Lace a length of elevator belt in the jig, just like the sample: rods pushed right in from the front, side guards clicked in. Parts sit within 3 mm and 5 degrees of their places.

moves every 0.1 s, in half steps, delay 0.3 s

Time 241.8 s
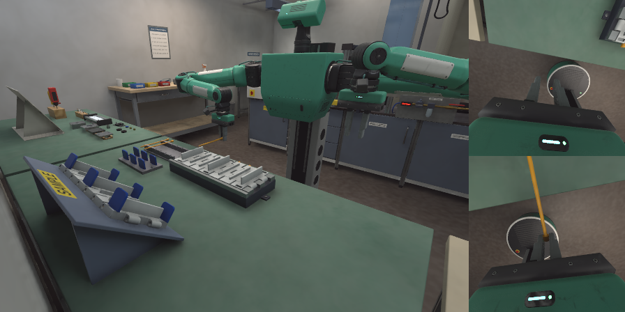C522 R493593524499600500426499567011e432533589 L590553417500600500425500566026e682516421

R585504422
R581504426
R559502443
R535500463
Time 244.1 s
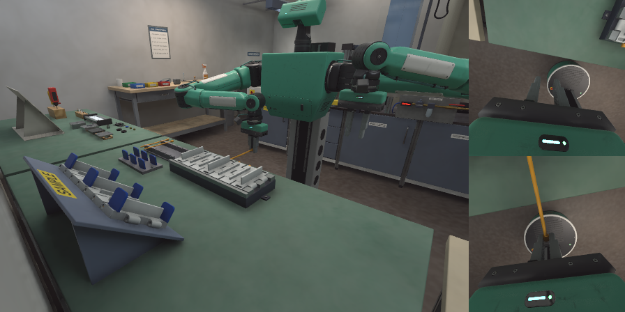C522 R521594492499600500426500567011e444540543 L590553417499600500425500566026e682515422

R453498449
R449498443
R445498441
R445498443
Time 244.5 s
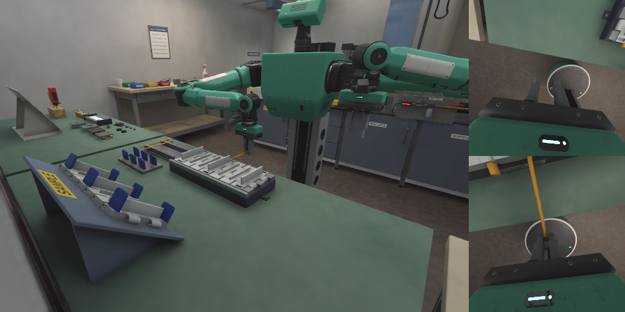C522 R514594484500600500426499567011e443538544 L590553417499600500425500566026e682515422

R453498451
R461498459
R473498471
R484498484
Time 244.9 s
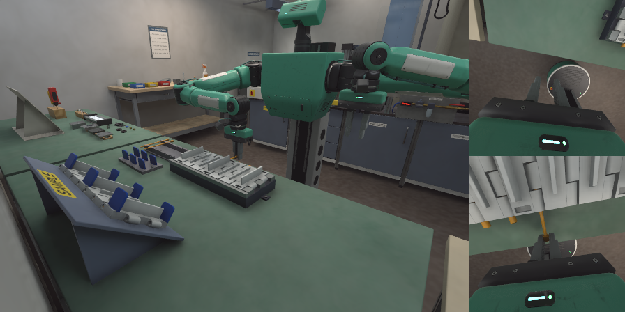C522 R502594471500600500426500567011e443536543 L590553417499600500425500566026e682515422

R492498494
R496498498
hold
hold
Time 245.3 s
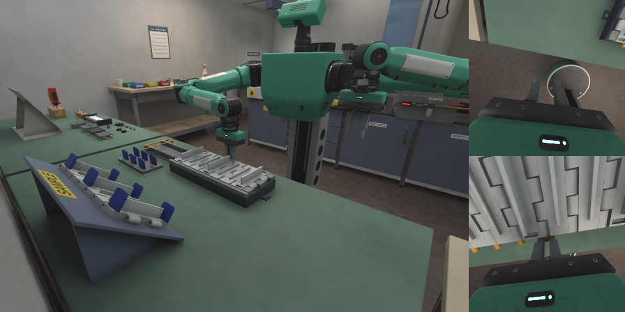C522 R497594466500600500426500567011e444536542 L590553417499600500425500566026e682515422

R500500502500500500500
hold
hold
hold
